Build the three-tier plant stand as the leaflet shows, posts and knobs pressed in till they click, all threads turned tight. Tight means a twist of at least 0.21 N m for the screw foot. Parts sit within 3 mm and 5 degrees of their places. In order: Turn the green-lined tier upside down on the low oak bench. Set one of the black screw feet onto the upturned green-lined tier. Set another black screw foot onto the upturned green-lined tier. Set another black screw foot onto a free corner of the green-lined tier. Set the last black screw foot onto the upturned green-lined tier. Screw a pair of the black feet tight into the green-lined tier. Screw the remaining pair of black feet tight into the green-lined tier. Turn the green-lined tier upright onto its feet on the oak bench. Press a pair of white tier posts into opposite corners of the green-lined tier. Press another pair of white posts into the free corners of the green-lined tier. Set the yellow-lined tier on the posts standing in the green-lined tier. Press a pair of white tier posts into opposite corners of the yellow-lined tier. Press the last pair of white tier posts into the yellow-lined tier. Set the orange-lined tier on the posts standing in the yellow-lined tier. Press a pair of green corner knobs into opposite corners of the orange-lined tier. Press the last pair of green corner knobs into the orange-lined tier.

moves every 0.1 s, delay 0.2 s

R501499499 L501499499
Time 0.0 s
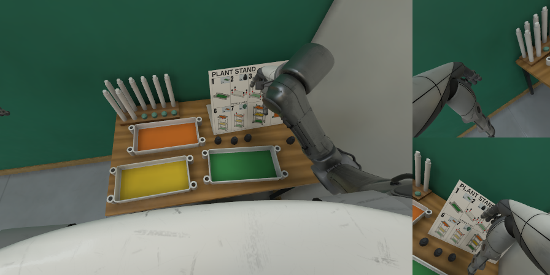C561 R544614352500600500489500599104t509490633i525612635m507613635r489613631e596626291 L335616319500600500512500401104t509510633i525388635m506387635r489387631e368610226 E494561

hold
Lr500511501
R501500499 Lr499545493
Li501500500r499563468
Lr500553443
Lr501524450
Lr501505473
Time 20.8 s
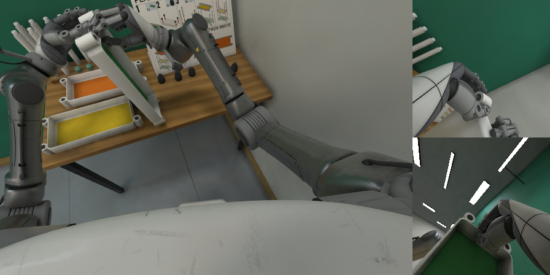C561 R432566355408510463491400496000t518544633i527558635m507556635r489547560e537610318 L421564371590476536537500407027t514474634i525433635m506430635r489457571e386624254 E494561

Rt500530485i496485493m499483490 Lt500499500i500501500m501500500
R501500500499500500500t499511496i499495498m500494497 Lt501493499i499503499m500502499r500500499
Rt500499500i501500500m501500500 Lt501487498i499506498m500505498r500500497
Ri501500500 Lt501483496i498509497m500507497
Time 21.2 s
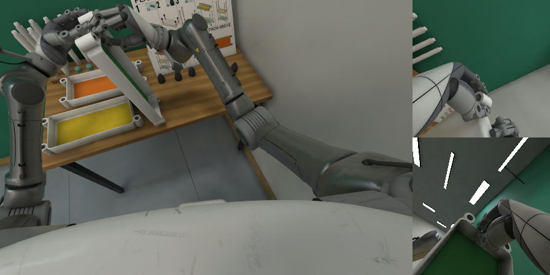C561 R432566355408510463491400496000t518544633i525558635m506557635r489547560e537610318 L421564371590476536537500407024t514475634i526436636m507432635r489457571e386624254 E494561

R503499500501501500500t500499500i501500500m500500499 Lt501484496m500507497r500500497
R512498503i500500499m499500499 Lt501483496i498510497m500509497r500500497
R522497507t500497500i500502499m499502499 Lt501483496r500500497
R530496511t499493500i500506499m499507500r500499503 Lt501483496r500500497
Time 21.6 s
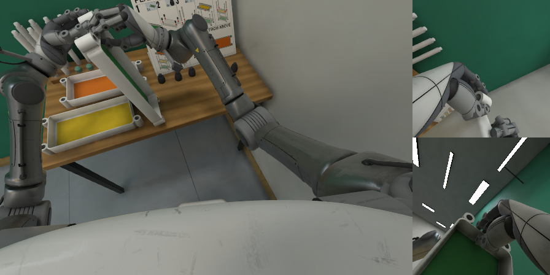C561 R433566356408510463491400496002t517542633i527561636m507559635r489547560e538611318 L421564371590475536537500407021t515472634i525437636m507433635r489456568e386624254 E494561

R533495512t498490501i500510499m500511500r500499505 Lt501482496r500499497
R533492513i499508500m500509500r500499506e519495508 Lt501482495r500499497
R531488515501499501500i499504500m501504500r500499506e517491511 Lt501482495r500499497
R528479520502500502500r500499505e511484515 Lt501482495
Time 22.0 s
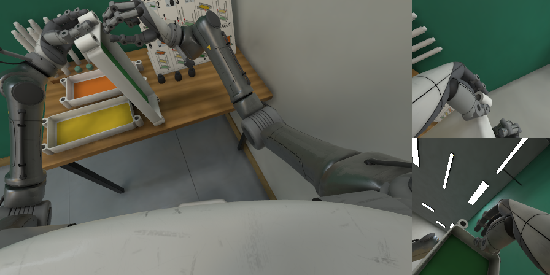C561 R443565360407510464491400496015t516536633i527567635m506566635r489546563e543611319 L421564371590476536537500407021t515472634i526437636m507434635r489456564e386624253 E494561

R525470524503500503500r500498504 L503499499t501483495r500499498
R522461527504501503500 L511497499500500504500t501483495
R519456529504501503500 L522496498500499508500t501483495m499509496r500498499
R518453531504502504500r500500501 L535494497501499512500t501483495
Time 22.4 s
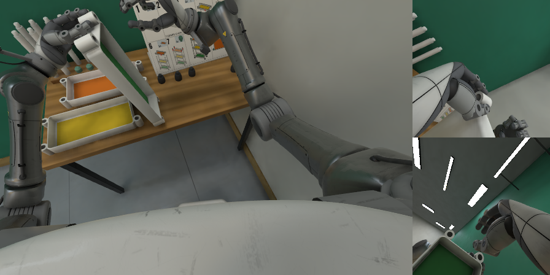C561 R455556370407509464494400493023t515531634i526571635m507570635r489544570e549603327 L421564371590476536537500407020t515472634i526437636m507433635r489455561e386624254 E494561

R518453532505502504500 L546493497501499515500t501483496
R518453532505502504500e497451525 L553493501499499518500t501483496i498510496
R518453531504501504500e498446524 L556494506498499519500t500483496
R517452531504502503500 L556496512496500519500t500483495
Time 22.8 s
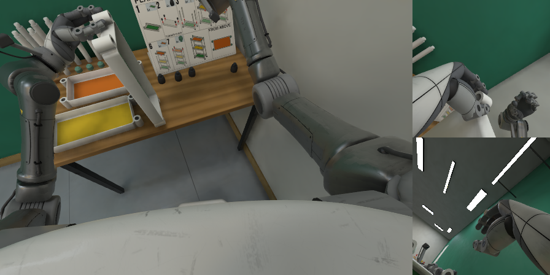C561 R462537383406506466498401487023t515531634i526571635m507570635r489544571e547585337 L436562371593492537538507408020t515472634i526437636m507434635r489453560e392626262 E494561

R515451529503503501500 L555498516494500518500t500483496
R511449525500505496500 L555502518493500518500t500483496
R506448520496506490500 L555506519493500519500t500484496
R500452514493507486500 L554510519493501519500t500484496
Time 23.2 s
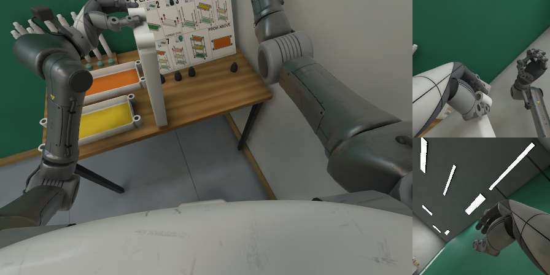C561 R468517396405505469501402482023t515531634i526571635m507570635r489544571e546562344 L458562376591518537536510407020t515471634i526437636m506433635r489453560e400621281 E494561

R495457509492508483500 L553514519493501518500t500484496
R493463506491509483500e513466503 L551519519493500518500t500483496
R492466504491509483500 L550522518493500519500t500483496
R492471503491508484500 L548525517493500519500t500483496
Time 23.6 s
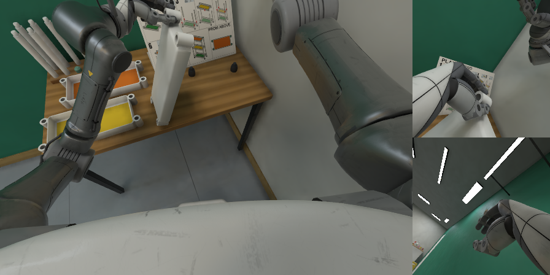C561 R467499402405522476480402492023t515531634i526571635m507570635r489544571e550545346 L479568385583544533533509406020t515472634i526437636m506433635r489453560e409612298 E494561

R492474502492507486500 L546527517493500518500t500483495i498509497
R494480501494505490500 L544531516493500518500t500483495
R496486500496504493500 L542534516493500518500t500483495e531481524
R498493499 L537538517493500518500t500483495e530481521
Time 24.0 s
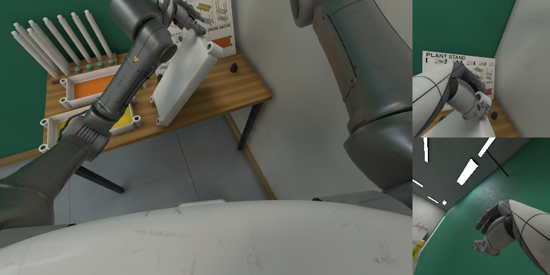C561 R464489404410539481460409506023t515531634i526571635m507570635r489544571e551532345 L498580392569567527531507405020t515472634i526438635m506433635r489453560e422605309 E494561

L533540518493500518500t499483495e525475521
L529543518493500519500t499483495e522472520
R500500498500500499500 L524546518494500519500t499483495e527475517
L520549517493500518500t499483495e533483511
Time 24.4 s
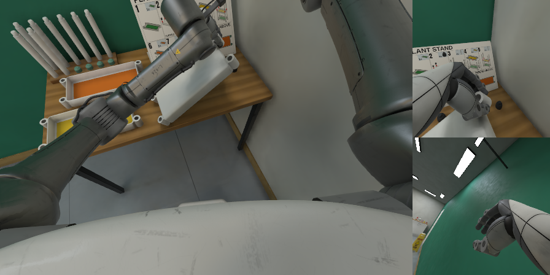C561 R464486405411542482456411509023t515531634i526571635m507570635r489544571e551529345 L512597399549585519529505404020t515472634i526438635m506434635r489453560e432595318 E494561

L517549515493500517500t499483495e538487507
R499500497 L513545512494500516500t499482496e537489505
L509540510495500514500t499482496m500508497
L506533507496500511500t499482495i498508497
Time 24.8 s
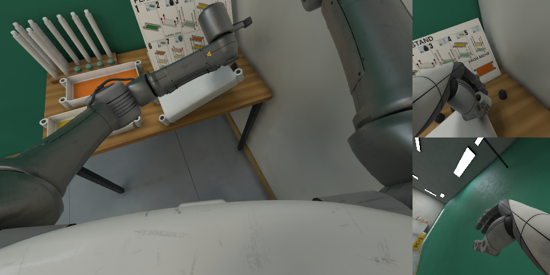C562 R464486405411543482455411509023t515531634i526571635m507570635r489544571e551529345 L519618406526596510528502404020t515472634i526438635m506434635r489453560e446589322 E494561

L504529505497500509500t499482495
L502527504497501509500t499483495e524490500
L501525503497501509500t499483495e522486502
L500521503497500507500t498483495e521485502
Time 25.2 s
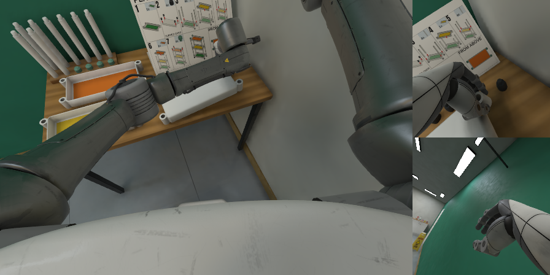C562 R463486405411543482455411509023t515531634i526571635m507570635r489544571e551529345 L521632409510599504528501404020t515471634i526438635m506433635r489453560e457586322 E494561

L500517502498500505500t498483495e520488502
L499508501499500503500t498483495
Lt498483495
Lt498483495
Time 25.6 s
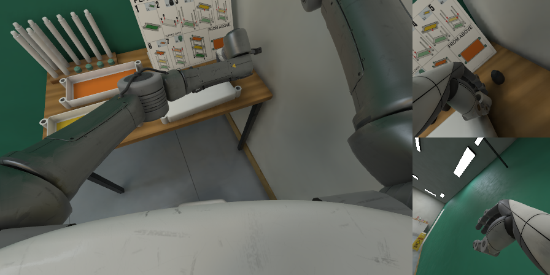C562 R463486405411543482455411509023t515531634i526571635m507570635r489544571e551529344 L521641410500600500528500404020t515472634i526438635m506433635r489453560e464582322 E494561

Lt498483495
Lt498483495
Lt498483495
R499499497 Lt498483495
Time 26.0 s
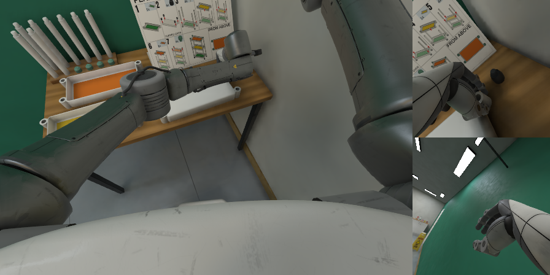C562 R463486405411543482455411509023t515531634i526571635m507570635r489544571e551529345 L521641410500600500528500404020t515472634i526438635m506433635r489453560e464582322 E494561

R498499496 Lt498483495
L498499498t497483495
Lt497483495
Lt497483495
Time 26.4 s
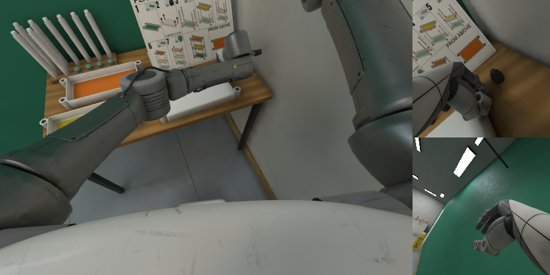C562 R463486404411543482455411509023t515531634i526571635m507570635r489544571e551529345 L521641410500600500528500404020t515472634i526438635m506433635r489453560e463582322 E494561

Lt497483495
Lt498490498i499504499m500505498
L499498499500501500500t500499500i500501500m500501500e501496501
Lt500501500i500499500m500499500e500494502
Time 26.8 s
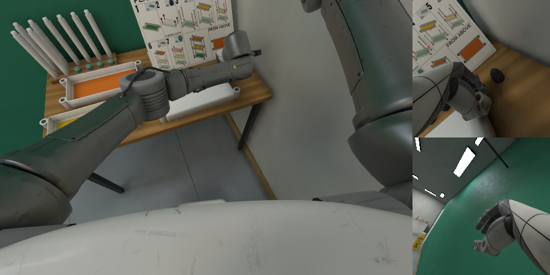C562 R463486404411543482455411509023t515531634i526571635m507570635r489544571e551529345 L520641410500600500528500404020t515472634i526438635m506433635r489453560e463582322 E494561

hold
L499498499500499500500t500500499i500499500m500499500e502494501
L499498498t500501500i500499500m500499500e502493502
L499493499t499504500i500495500m500496500e499490503
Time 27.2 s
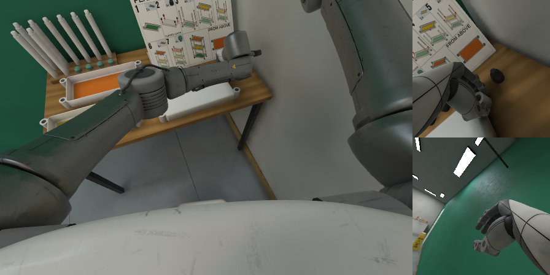C562 R463486404411543482455411509023t515531634i526571635m507570635r489544571e551529345 L521641410500600500527500404024t515474634i526436636m506432636r489453560e463580323 E494561

L499483499t499507500i500487499m500490499r500502505e496486506
L497474497t499507500i500484499m500490499r500503507
L493468492500501500500t499503500i500489500r500503507
L486469484t500499500i500496500m501497500r500501506
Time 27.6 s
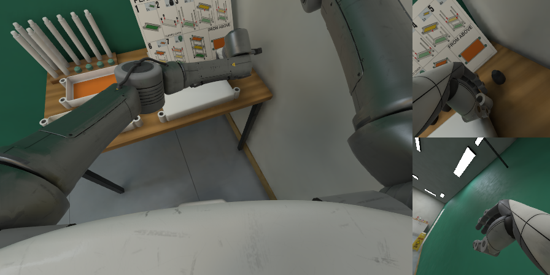C562 R463486404411543482455411509023t515531634i526571635m507570635r489544571e551529345 L521637410500600500528500404036t514479634i526428635m506425635r489454563e459575326 E494561

R499500497 L476473473500502500500
L469478466499502500500t500498500e446499503
L467481464499502500500r500500501e448500500
L471484469499502500500t500499500e458500498
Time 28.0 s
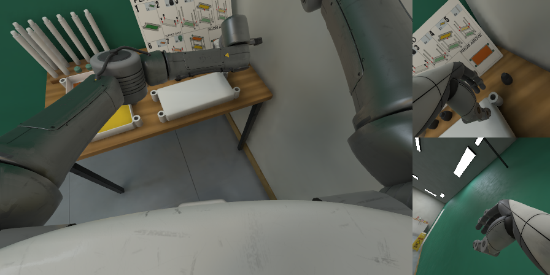C562 R463486404411543482455411509023t515531634i526571635m507570635r489544571e551529345 L514625402500600501526501403043t514479634i526420635m507420635r489456570e441573328 E494561

L479489476e471500498
L487492485e485499499
hold
hold
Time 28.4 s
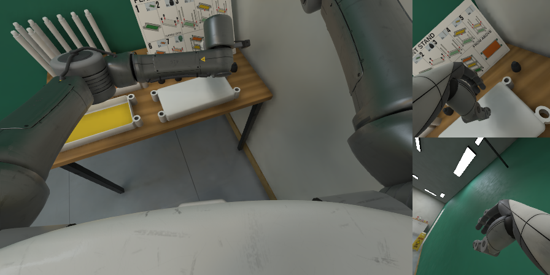C561 R463486404411543482455411509023t515531634i526571635m507570635r489544571e551529345 L504620391501600501524501403042t514478634i526420635m507420635r489456571e428573327 E494561

L499500499
hold
B501503500
B506513500
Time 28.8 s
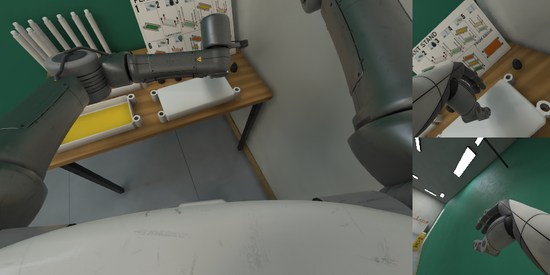C562 R463486404411543482455411509023t515531634i526571635m507570635r489544571e551529345 L503619390500600500524500403042t514478634i526420635m507420635r489456571e427573327 E494561

B514527501
B520541501
B524549501
B525550501
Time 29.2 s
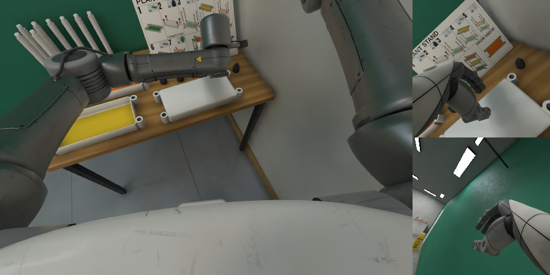C561 R463486404411542482456411509023t515531634i526571635m507570635r489544571e546529346 L502619391500600500524500403042t514478634i526420635m507420635r489456571e423573329 E494561

B522544501
B516533501
B509519501
hold
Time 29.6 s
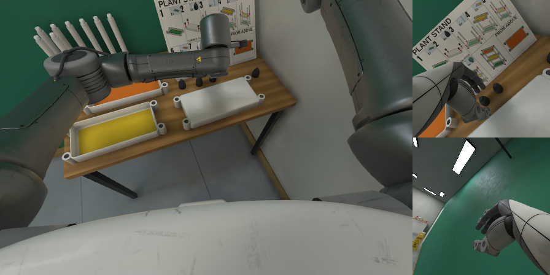C562 R463487404412543482455411509023t515531634i526571635m507570635r489544571e551529345 L504620390501600500524500403042t514478634i526420635m507420635r489456571e427573327 E494561

hold
hold
hold
hold
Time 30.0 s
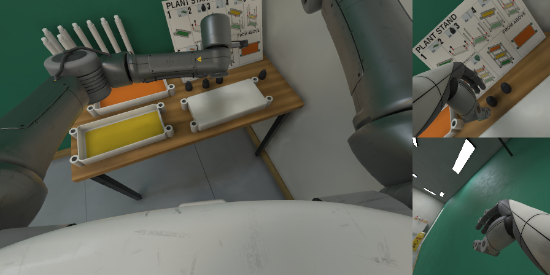C561 R464486404411543482455411509023t515531634i526571635m507570635r489544571e551529345 L503619390500600500524500403042t514478634i526420635m507420635r489456571e427573327 E494561

hold
hold
hold
hold
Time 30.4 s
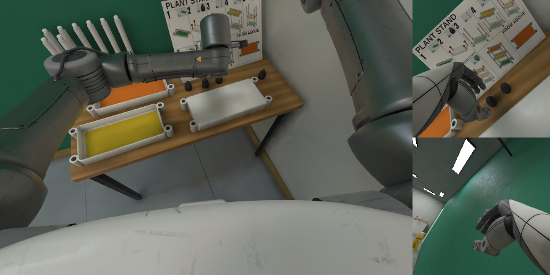C562 R463486404411543482455411509023t515531634i526571635m507570635r489544571e551529345 L503620390500600500524500403042t514478634i526420635m507420635r489456571e428573327 E494561

hold
R506508497502499500500t500497500i500502500m500503500 L498498497500500497500t500502500i500498500m500498500
R513517497505498500500 L496497495499500493500
R522528498508498500500 L494496493499501488500
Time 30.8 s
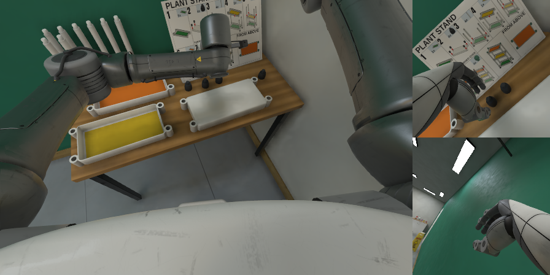C561 R464487404412543482455411508024t515531634i526571635m507571635r489544571e552530345 L503619390502600500524500403043t514479634i526420635m507420635r489456571e427573327 E494561

R528535498509497500500 L493494491499501485500
R533542498511496501500 L490493489498501483500
R534544497512496501500 L490493488498501481500
R534545497512496500500e519528498 L490494488498502480500
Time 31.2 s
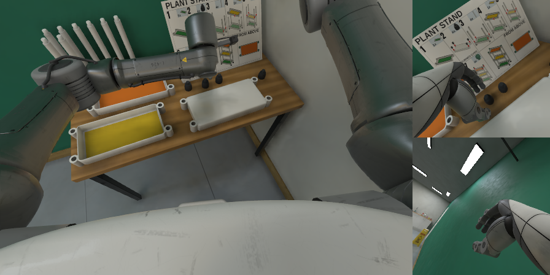C561 R475501404412545485456411495028t515528634i526573635m507573635r489544571e559543346 L501617387521598498522494403046t514480634i526418635m507418635r489456571e416578323 E494561

R533546497511496498500e518522498 L490494487498502480500
R530548497510496497500e515520498 L490494487498501480500
R525550496510496495500e513521495 L490495488498501480500
R520552495508497493500e513521495 L490495488498501480500
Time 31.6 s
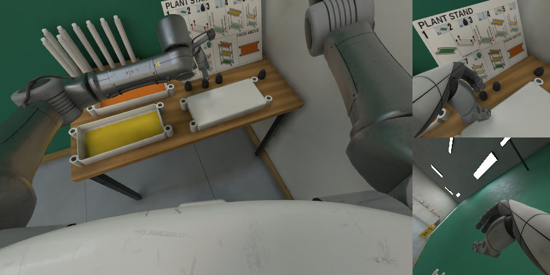C561 R488520404413548488455413479028t515528634i526573635m507573635r489544571e568555345 L498615382547588496517486402046t514480634i526418635m507418635r489456571e403586314 E494561

R515552494507498490500 L490495488498502480500
R509553493505500488500 L490495487497502480500e477517474
R503553493504501486500 L491495488498501479500e479516474
R498554493502502484500 L491495488498501479500e482517473
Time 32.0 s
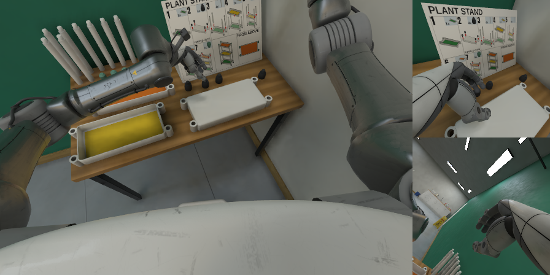C561 R494543402420559492446422469028t515528634i526573635m507573635r489544571e575565342 L495612377570571492510479403046t514480634i526418635m507418635r489456571e393594304 E494561

R492553492501503482500 L491496488498501480500
R488552492500504481500 L491496488498501480500
R486551491500505481500 L492496487498501480500
R485550492499505480500 L492496488498502480500
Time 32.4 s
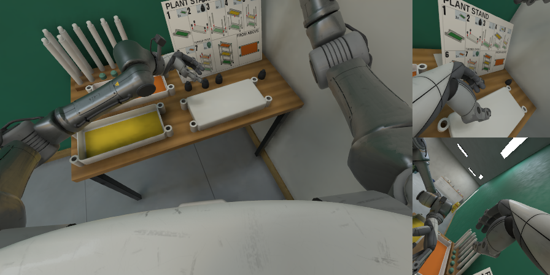C561 R493566400436577496428438470028t515528634i526573635m507573635r489544571e578573340 L493610372587549490502475403046t514480634i526418635m507418635r489456571e386601292 E494561

R484550492499505480500 L492496488498502480500
R484550492499505481500e494505500 L492496488498501480500
R484551491500505481500 L493497487498501480500
R484551492500505481500 L499497488498501482500
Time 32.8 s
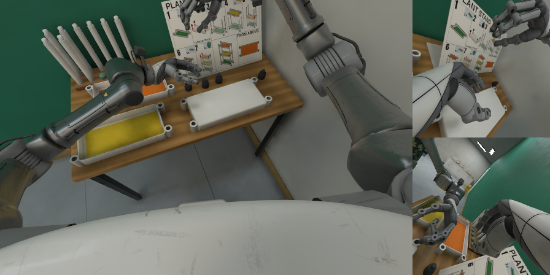C561 R487588397459591499411460477028t515528634i526573635m507573635r489544571e577576339 L490607368597522487493474404046t514480634i526418635m507418635r489456571e382606282 E494561

R484550492500505481500 L504497489498501484500
R485550493499505481500 L511498491499501490500
R485548492499505482500 L515499494
R488544494500504486500 L513498497
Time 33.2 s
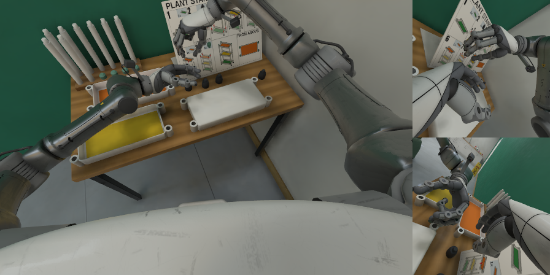C561 R482610395485599500402485484029t515528634i526573635m507573635r489544571e572579339 L491605363599501486486474404046t514480634i526418635m507418635r489456571e382610277 E494561

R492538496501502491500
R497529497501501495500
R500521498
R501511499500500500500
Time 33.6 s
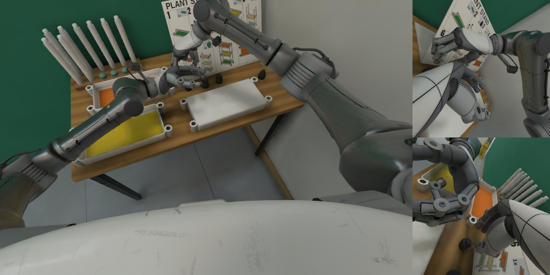C561 R479626393500600500401500487029t515528634i526573635m507573635r489544571e565583338 L494605363599500485486474404046t514480634i526418635m507418635r489456571e384612278 E494561

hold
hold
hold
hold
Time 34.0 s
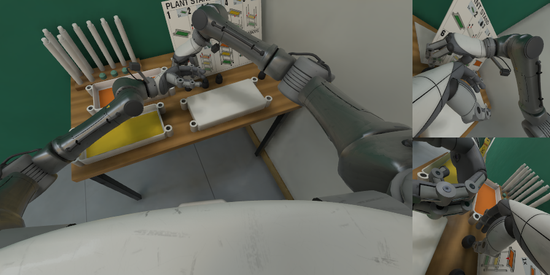C561 R479629393500600500401500487029t515528634i526573635m507573635r489544571e565584338 L494605363599500485486474404046t514480634i526418635m507418635r489456571e384612278 E494561

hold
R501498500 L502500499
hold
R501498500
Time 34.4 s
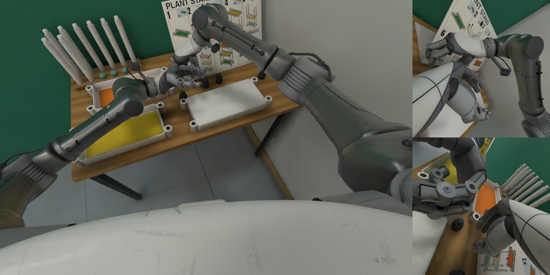C561 R479629393500600500401500487029t515528634i526573635m507573635r489544571e565584338 L494605363599500485486474404046t514480634i526418635m507418635r489456571e384612278 E494561

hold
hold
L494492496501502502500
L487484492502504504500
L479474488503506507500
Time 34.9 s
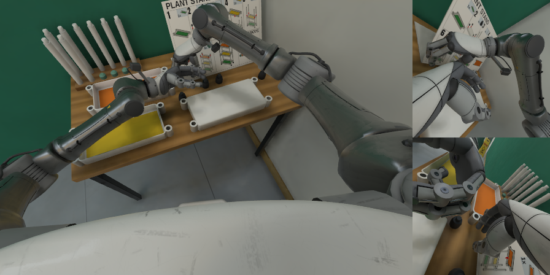C561 R479629393500600500401500487029t515528634i526573635m507573635r489544571e565584338 L493605362599501484485474405046t514480634i526418635m507418635r489456571e383611278 E494561

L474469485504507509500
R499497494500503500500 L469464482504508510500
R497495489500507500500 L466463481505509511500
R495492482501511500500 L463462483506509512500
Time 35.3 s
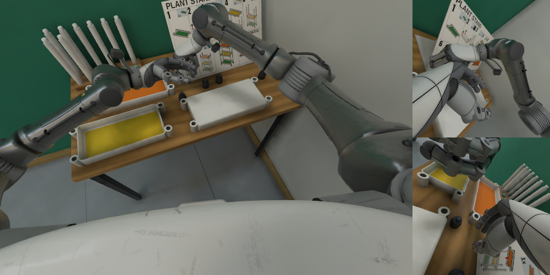C561 R479629393500600500401500489029t515528634i526573635m507573635r489544571e565584338 L483594357596513476480477405046t514480634i526418635m507418635r489456571e370594278 E494561

R493489478501514500500e516507495 L461464485508508512500
R492487474500516500500e515509494 L456469489510505512500
R492488473500516501500e511511493 L453475494513503512500
R493497477500514501500 L451482499515500511500
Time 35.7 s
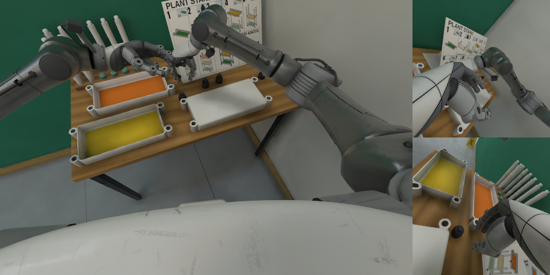C561 R476625385501600500400501507029t515528634i526573635m507573635r489544571e572587336 L466581350590531470475483405046t514480634i526418635m507418635r489456571e358575273 E494561

R495507482500511501500 L452488503516498510500
R497514490499506500500 L453495507516497508500
R499515496 L455498509516496507500
R501510499 L457501509516495507500
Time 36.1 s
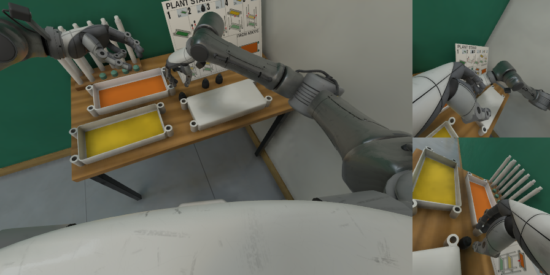C561 R474627378500600500403500523029t515528634i526573635m507573635r489544571e574593332 L446577352585550481478500402046t514480634i526418635m507418635r489456571e351567262 E494561

L458501509516494507500e494496478
L462501508515495506500e495498480
L467501507513496505500
L476501506510497504500
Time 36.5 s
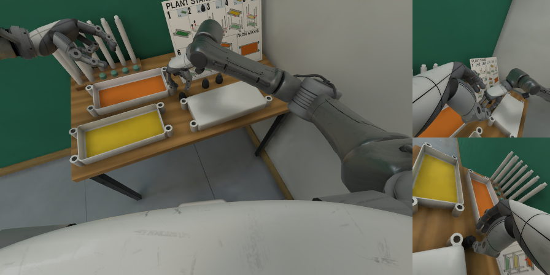C561 R474629377500600500403500523029t515528634i526573635m507573635r489544571e574594332 L430577356581559497484518403046t514480634i526418635m507418635r489456571e349565254 E494561

L484500504506498503500
L493499501503499502500
L498499499
L501499499
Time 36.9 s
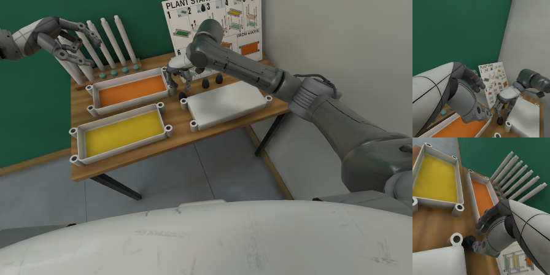C561 R474629377500600500403500523029t515528634i526573635m507573635r489544571e574594332 L420578359577563508486529405046t514480634i526418635m507418635r489456571e348565248 E494561

hold
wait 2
R500504499
R500509499t500503500m500499500
R500512499t501506500i500496500m500496500
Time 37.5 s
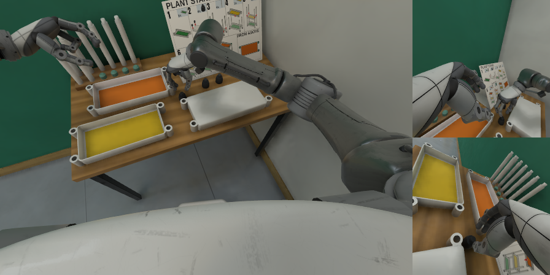C561 R474630377500600500403500523029t515528634i526573635m507573635r489544571e574595332 L420578359577563508486529405046t514480634i526418635m507418635r489456571e348565248 E494561

R500512499
R500511499t501505500m500496500
R501509499t501504500i499496500m500495500
Rt501504500
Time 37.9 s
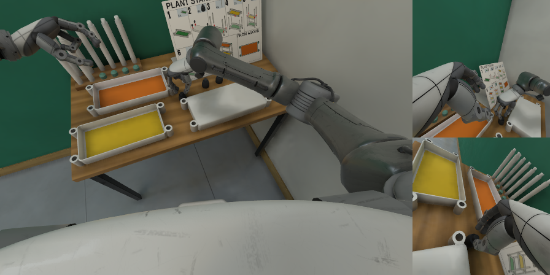C561 R474635377500600500403500523019t516534634i526569635m507569635r489544571e573597330 L420578359577563508486529405046t514480634i526418635m507418635r489456571e348565248 E494561

R501501499t501504500i500496500m500495500
Rt501504500i500496500m500495500
Rt501504500i500496500m500495500
Rt500501500i499500500m500499500
